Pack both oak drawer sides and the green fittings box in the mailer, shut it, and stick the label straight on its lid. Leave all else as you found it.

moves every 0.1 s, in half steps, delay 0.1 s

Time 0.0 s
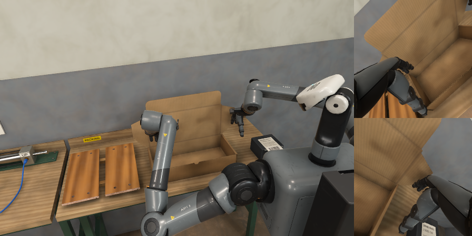C530 R563666507500600499490501599096t517487622i529606624m506607625r482607621e656619472 L470661469501600500509500400096t517513622i529394623m506393625r482393621e474670377

hold
R500494500 L500494500
R500482500e500482500 L500482500e500482500
R500468500e500468500 L500468500e502468498
R500466498e500464500 L502466498e502464498
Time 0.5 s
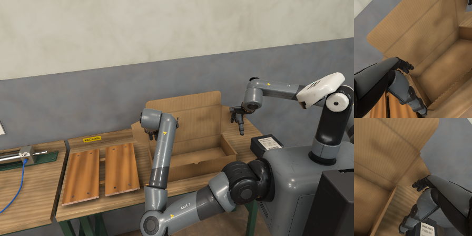C530 R563663507500600499490501599096t517487622i529606624m506607625r482607621e656618472 L470658469501600500509500400096t517513622i529394623m506393625r482393621e474669377

R502478498e500476500 L502478498e500476498
L500492500
hold
hold
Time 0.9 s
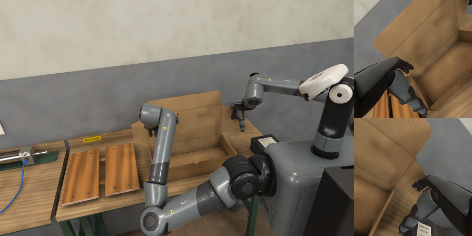C530 R564659506500600499490501599096t517487622i529606624m506607625r482607621e656612472 L470654469501600500509500400096t517513622i529394623m506393625r482393621e474663376

hold
hold
B499500498
B494500490
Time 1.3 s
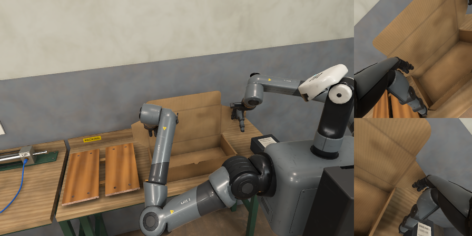C530 R564659506500600499490501599096t517487622i529606624m506607625r482607621e656612472 L470655469501600500509500400096t517513622i529394623m506393625r482393621e474663376

B487500476
B479501461
R505496494 L506494497 B472501448
B466502440
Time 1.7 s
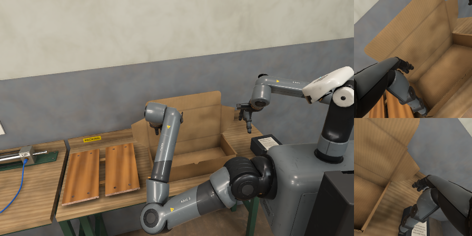C530 R575659502500600499498501600096t517487622i529606623m506607625r482607621e662612463 L479655472501600500501500400096t517513622i529394623m506393625r482393621e475663379

R504498496 B462502433
B459503427
L500500498 B458503426
B458503426
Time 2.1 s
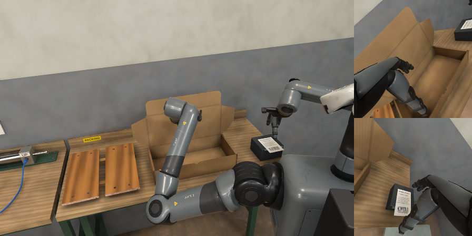C530 R603659486500600499519501598096t517487622i529606623m506607625r482607621e679612431 L502654477501600500480500402096t517513622i529394623m506393625r482393621e478663386

B460503430
L498500500 B464503436
B468502444
B474502456
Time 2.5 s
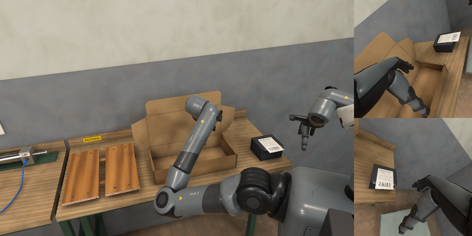C530 R624659467499600500537501593096t517487622i529606623m506607625r482607621e690612394 L524654477500600500462500407096t517513622i529394623m506393625r482393621e484663394

R498500504 B480501468
R498500504 L498500502 B488501481
R498502504
R498502504 L496502504 B499501505
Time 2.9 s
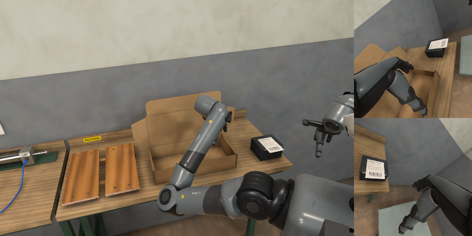C530 R634658454499600500547501588096t517487622i529606623m506607625r482607621e692612375 L535654474500600500453500412096t517513622i529394623m506393625r482393621e487663396

L498504504 B498501517
B496501529
R494498497 B494500541
L494498495 B492500551
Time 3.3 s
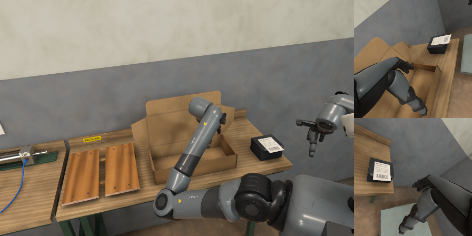C530 R628659456499600499543501590096t517487622i529606623m506607625r482607621e689612378 L528655472500600499457499410096t517513622i529394623m506393625r482393621e483663391

B490500560
B489500567
L500500498 B488500574
R498498498 B488500579
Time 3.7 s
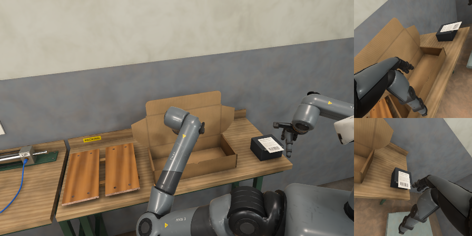C530 R603659458499600499527501596096t517487622i529606623m506607625r482607621e677612392 L503655457501600499472500404096t517513622i529394623m506393625r482393621e473663369

B487500582
L498498498 B487500582
B487500582
B488500580
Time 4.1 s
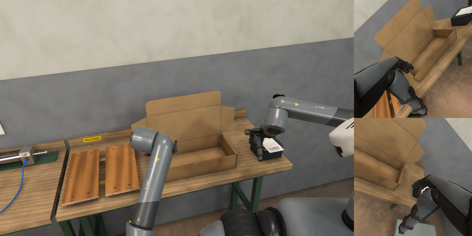C530 R567659452500600499501501600096t517487622i529606623m506607625r482607621e657612406 L470655425501600500498500400096t517513622i529394623m506393625r482393621e464664338

B489500574
B489500567
L502500502 B490500558
B492500549
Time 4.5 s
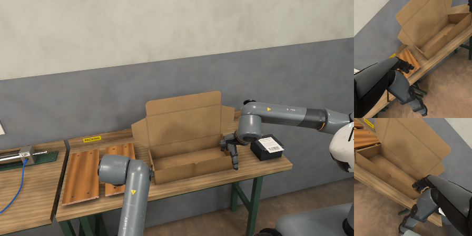C530 R539659441500600499481501598096t517487622i529606623m506607625r482607621e637612415 L450655395501600500519500402096t517513622i529394623m506393625r482393621e462664307

B494500539
R504500502 L502500504 B495500527
L502500504 B497500514
R504500502 L504500504 B502500503
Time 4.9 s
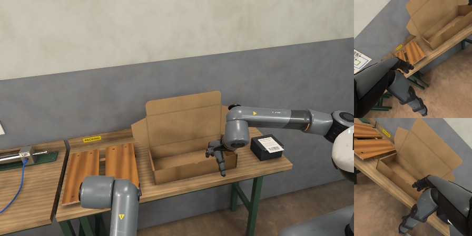C530 R526659434500600499470501595096t517487622i529606623m506607625r482607621e624612418 L442655378501600500529500404096t517513622i529394623m506393625r482393621e465664290

B511500497
L502500504 B525500493
B538500490
B549499487
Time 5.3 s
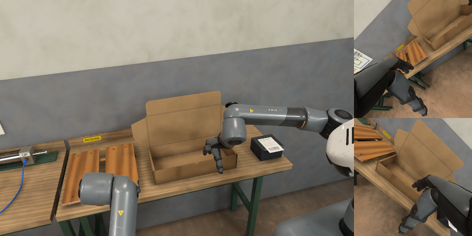C530 R524658439500600500470500595096t517487622i529606623m506607625r482607621e622612424 L441654383500600501529501404096t517513622i529394623m506393625r482393621e463663293

R499506510 B556499485
B561499486
B561499488
B558498489
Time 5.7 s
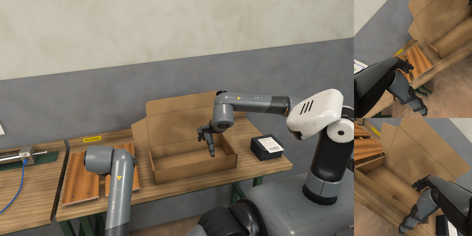C530 R520659466500600499473501596096t517487622i529606623m506607625r482607621e618612445 L435654413501600500527500404096t517513622i529394623m506393625r482393621e456663319

B552498490
B542499493
B530499497
B517499498
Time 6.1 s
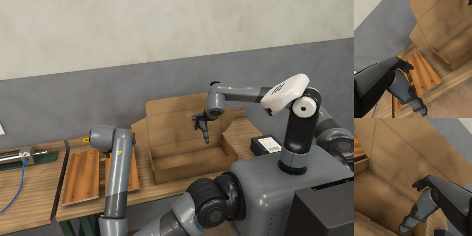C530 R518659489500600499475501597096t517487622i529606623m506607625r482607621e615612466 L432655437501600499524499403096t517513622i529394623m506393625r482393621e449663344

hold
hold
hold
hold
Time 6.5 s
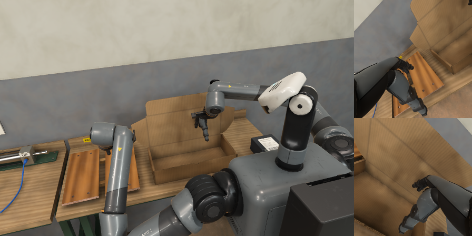C530 R518659491500600499476501597096t517487622i529606623m506607625r482607621e615612470 L432654440501600500524500403096t517513622i529394623m506393625r482393621e448663349

hold
hold
hold
hold
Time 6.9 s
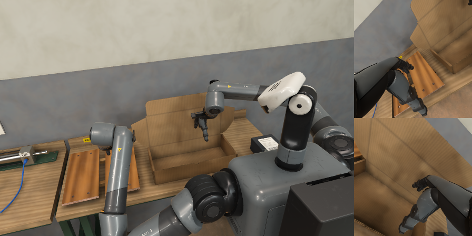C530 R518659491500600499475501597096t517487622i529606623m506607625r482607621e615612470 L431655440501600500524500403096t517513622i529394623m506393625r482393621e448663349

B500500500
R496500496498500504500
R493502485491502507500
R489502473485502513500e506504501
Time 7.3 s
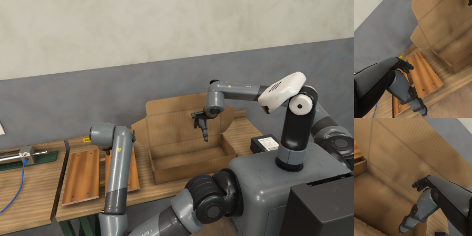C530 R518659490499600498475501597096t517487622i529606623m506607625r482607621e615613470 L431654439501600500524500403096t517513622i529394623m506393625r482393621e448663349

R482498460480504520500e510498499
R477494448471506525500e514500499
R474490435465508529500e512508501
R471482427457510532500e516510502
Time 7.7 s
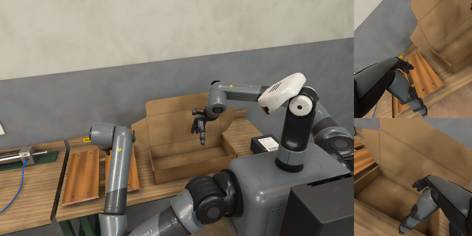C530 R513658479482596480478516596096t517487622i529606623m506607625r482607621e616613470 L431654439501600500524500403096t517513622i529394623m506393625r482393621e448664349

R472472417448514535500e520508500
R472460411440518538500e520512500
R473444407432522538500e522514500
R475428407424526537500e526510499
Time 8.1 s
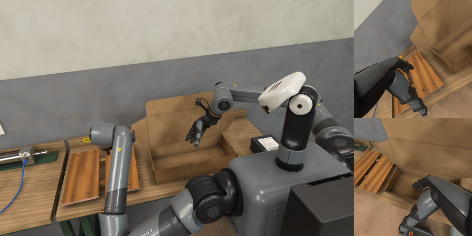C530 R506652462458578453480543588096t517487622i529606623m506607625r482607621e620615470 L431654439501600500524500403096t517513622i529394623m506393625r482393621e448663349

R482414414414528534500e526510497
R487398424407530531500e530512497
R494386439399534526500e530516497
R500378454392534520500e530520497
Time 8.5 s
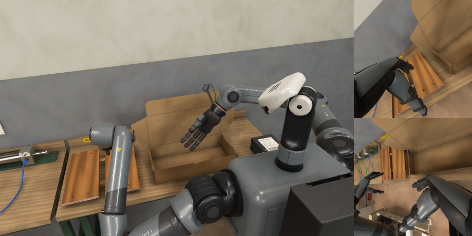C530 R501628441429517432480588544096t517487622i529606623m506607625r482607621e626617469 L431654439501600500524500403096t517513622i529394623m506393625r482393621e448664349

R506378475386532513500e527516495
R511380495383530507500e529516495
R517388516377530502500e531520493
R519402532374528496500e531520493
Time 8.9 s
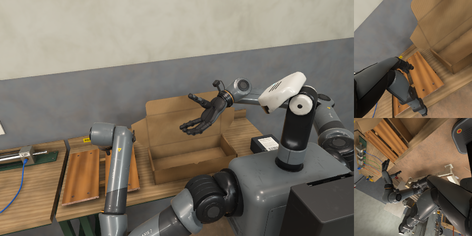C530 R502600438415464462476591467096t517487622i529606623m506607625r482607621e632619469 L431655439501600500524500403096t517513622i529394623m506393625r482393621e448663349

R522420546374522492500e531518493
R521440556375518488500e529518493
R520462562375516486500e529516491 Le500502500
R518482562379514482500
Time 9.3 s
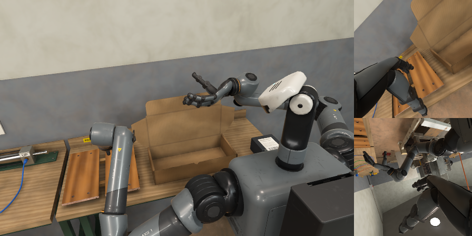C530 R505585449409459511471541413096t517487622i529606623m506607625r482607621e638622467 L431654439501600500524500403096t517513622i529394623m506393625r482393621e449663349

R517498558383512481500
R517514552387510481500
R516526544395508482500
R513536535403506481500
